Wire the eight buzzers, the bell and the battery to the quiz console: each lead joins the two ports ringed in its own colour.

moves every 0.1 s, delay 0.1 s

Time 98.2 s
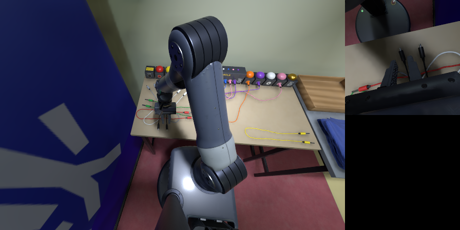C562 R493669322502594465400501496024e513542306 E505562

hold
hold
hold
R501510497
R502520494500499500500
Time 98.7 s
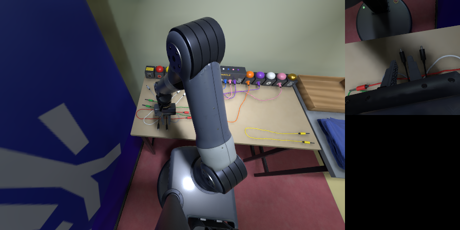C562 R493671322503594466400501493024e512542305 E505562

R502524494
R501522496
R501516498500500501500
R501509500
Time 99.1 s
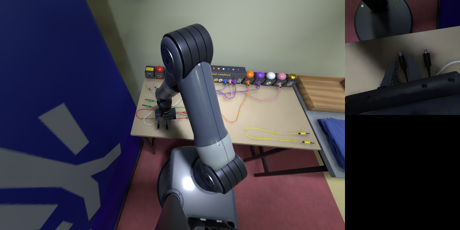C562 R493680319504594466400501492024e508548310 E505562

hold
R501503500500500500476
hold
hold
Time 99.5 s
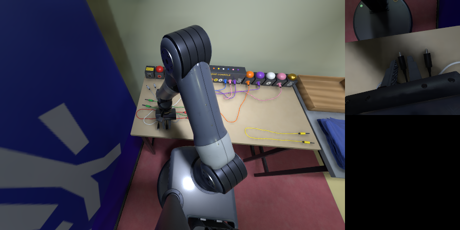C562 R493681320503594465400500491019e508549312 E505562

hold
hold
hold
R502495501500502500500
R504487503500505500500
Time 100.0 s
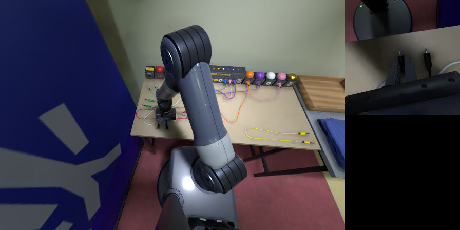C562 R493681320503594465400500492012e508549311 E505562

R508475509500512500500
R512469516500520500500
R518477524500530500500
R522489531500537500500
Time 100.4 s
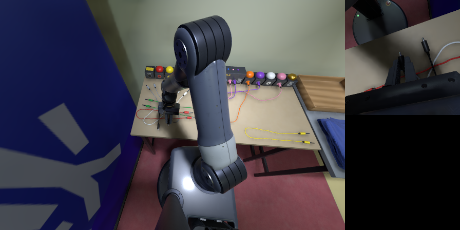C562 R497670325495594466401500515012e516543308 E505562

R524496534500540500500
R525499535500541500500
R525500535500542500500
R525500535500542500500
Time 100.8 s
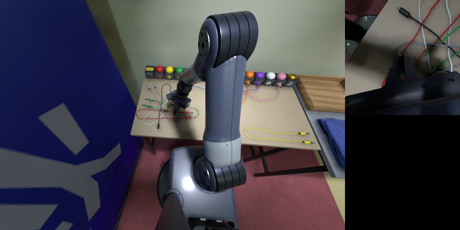C562 R507668340476594474428500569012e528542311 E505562

R525500535500542499500
R525501534501541499500
R525500534501542500500
R525500535500542500500
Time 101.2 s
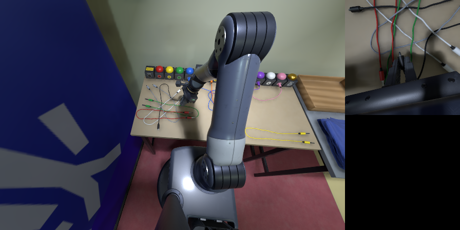C562 R517668355466594494483501599012e538542313 E505562

R525500535500542500500
R524500534500541500500
R525500535501542500500
R525500536500543500500
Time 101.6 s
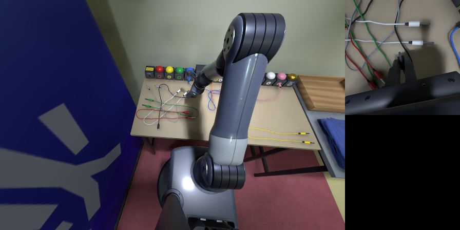C562 R529668373470594517552501585012e544544315 E505562

R525500535500543500500
R525500535500543500500
R523502534500541500500
R521504534500538500500
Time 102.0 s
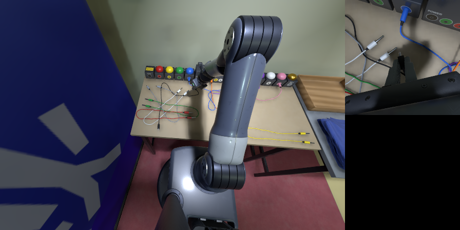C562 R538668387484594530589501545012e545545317 E505562

R517510534500534500500
R513516533501529500500
R508517525501521500500
R503512514500511500500
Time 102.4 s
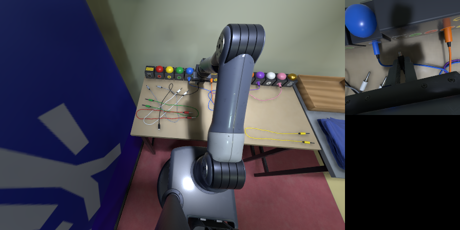C563 R545673401499594534600501500012e543553325 E505562

R501506506500504500500
hold
hold
hold
hold
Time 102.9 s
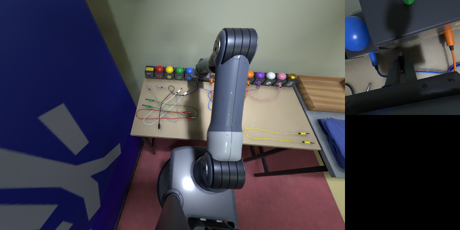C562 R545675404502594534600501494012e543557328 E505562

hold
R500500498
hold
R500500499
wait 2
R501502501504501499500
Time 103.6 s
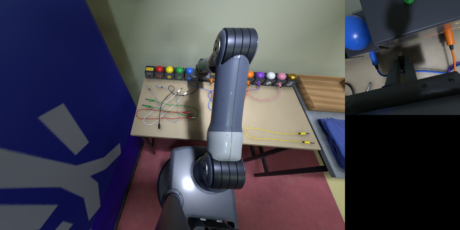C562 R545675404502594534600501494012e543557328 E505562

R502503502508502499500
R502502504507501500500
R502501505
R501501507
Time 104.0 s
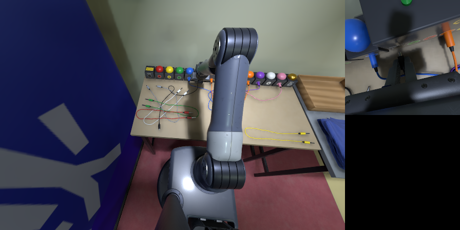C562 R546675405503591541600500492012e543557328 E505562

R501500508
R501500508
R501499509501500500500
R501499512502500500500
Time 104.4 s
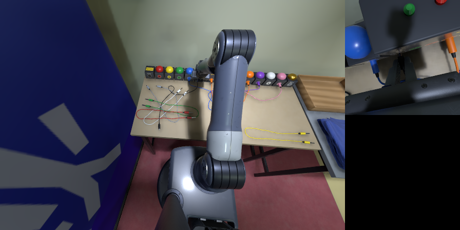C562 R546676408503591541600500492012e543559329 E505562

R501499514503500500500
R501499513
R501499510
hold
hold
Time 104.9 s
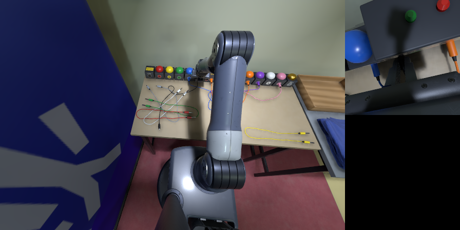C562 R546676410503591540600500492012e543560331 E505562

R500499504502500500500
R500499500500500500510
R500499499500500500509
hold
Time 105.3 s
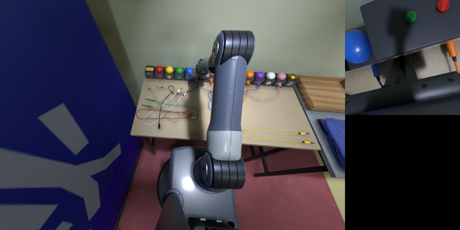C562 R546675410503592540600500492018e543560330 E505562

R500501498
hold
hold
hold
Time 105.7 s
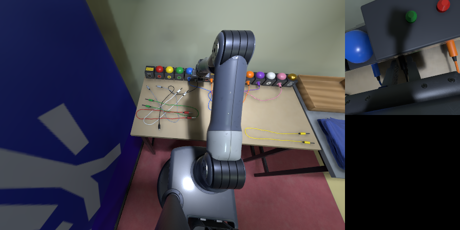C562 R546675410503591540600500492021e543559330 E505562

R500494497
R499487493500501500500
R495478488500504500500
R487472483499508500503
R474476478498515500500
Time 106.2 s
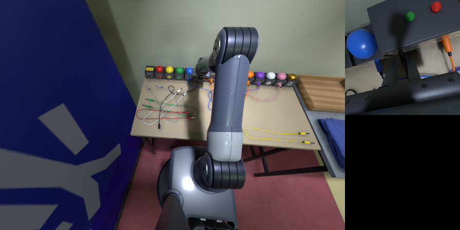C563 R545670407504591540599500490021e542555326 E505562

R461485475498522501500
R453497474497525501500
R451506474497526501500
R454514475498524502500
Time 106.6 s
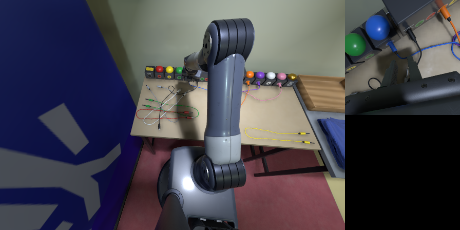C562 R527663396516593533591500458024e527548319 E505562

R459518477499521502500
R471515483499515502500
R482510489499510501500
R492505495
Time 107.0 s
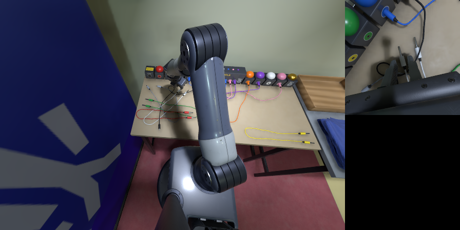C562 R513669388522594527577500436024e519551319 E505562

hold
R501501499
hold
R501502499499500501500
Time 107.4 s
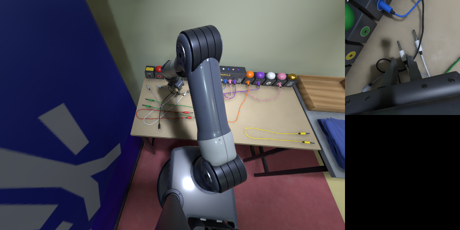C562 R510670387523594526574500433024e517552319 E505562

R503509501495497504500
R505518504492494507500
R504522504493495506500
R502521502496497504500
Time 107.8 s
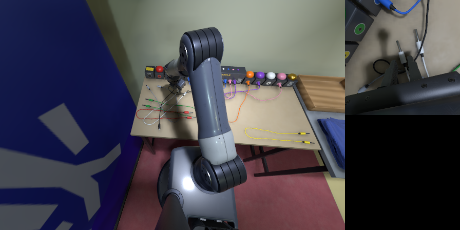C562 R511675388516597519577500437024e519555322 E505562

R501514500
R501508499
hold
hold
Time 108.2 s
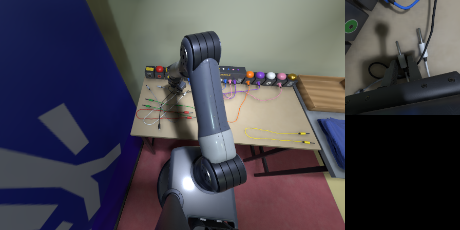C562 R512681388513598517579500438024e520559326 E505562

R501501499500500500476
hold
hold
hold
hold
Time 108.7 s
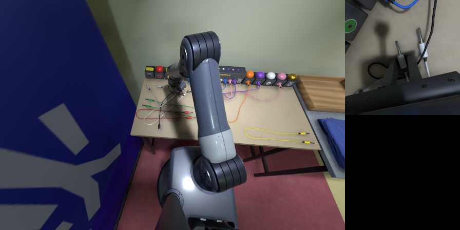C562 R512681388513598517579500438024e520559326 E505562

hold
hold
hold
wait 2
R502492499
